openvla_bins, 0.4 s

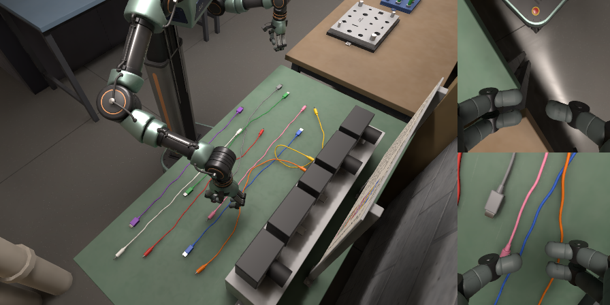R -9 170 975, 6 60 80, 98 12 -16, 22, tips 0 -20 129, 12 19 131, -12 19 130. L 225 -508 1404, 2 57 82, -35 -76 54, 23, tips 0 21 129, 12 -19 130, -12 -19 130. Base. Camera 954, -2 -57 -82

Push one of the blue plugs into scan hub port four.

71 182 93 130 175 194 44 128 128 128 128 128 128 128 128 128 128 128 128 128 128 128 47 128 128 128 128 128 128 128 128 128 128 128 128
